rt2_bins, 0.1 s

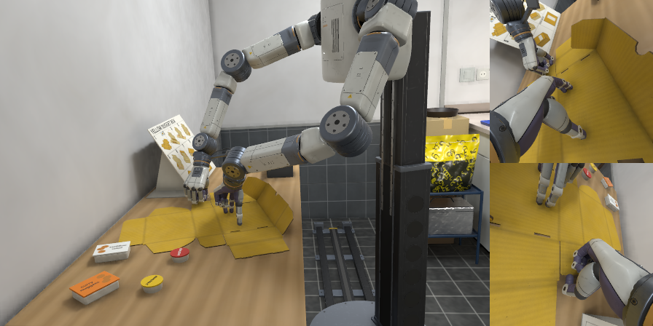R 559 -171 793, 1 -11 -99, 46 88 -9, 0, tips 16 25 106, 20 35 72, 6 44 74, -10 41 66, -22 39 59. L 473 23 815, 2 -1 -100, -17 99 -1, 94, tips 13 8 124, 24 -100 125, 5 -102 124, -10 -41 65, -22 -39 59. Base. Camera 633 1199 1275, -17 -96 -24, -98 19 -7

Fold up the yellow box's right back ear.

0 128 128 128 128 128 128 255 128 128 128 128 128 128 128 128 128 128 128 128 128 128 128 128 128 128 128 128 128 12 128 128 128 128 128 128 128 128 128 128 128 128 128 128 128 128 128 128
